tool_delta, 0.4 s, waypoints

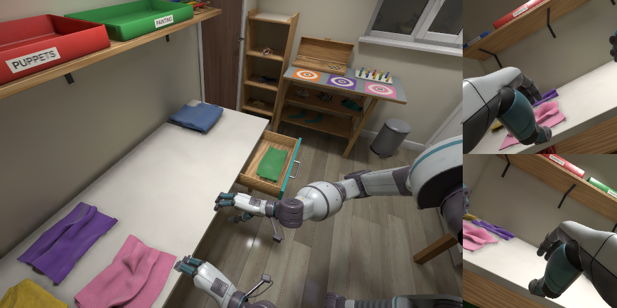R 5 750 464, -63 76 15, -70 -64 31, 56, tips 21 20 153, 30 96 155, 6 97 155. L -91 749 247, -56 74 37, 68 66 -30, 63, tips 22 -18 153, 30 -100 155, 6 -102 155. Base. Camera 1649, 3 68 73, 100 -4 0

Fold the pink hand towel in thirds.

R554500517477500498501t500500500 L455502507521500502499t500501500i500503500m500501500 B500500500
